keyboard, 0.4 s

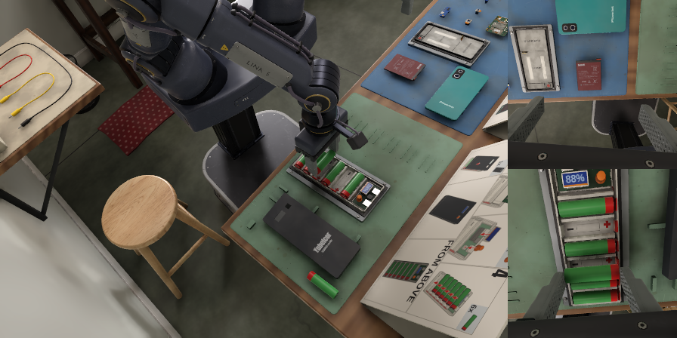R 17 680 429, 0 100 0, -68 0 -73, 64. L 259 508 695, 0 100 0, -77 0 -64, 110. Base. Camera 742, -17 84 52, 98 20 0

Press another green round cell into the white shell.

R> f6 x11
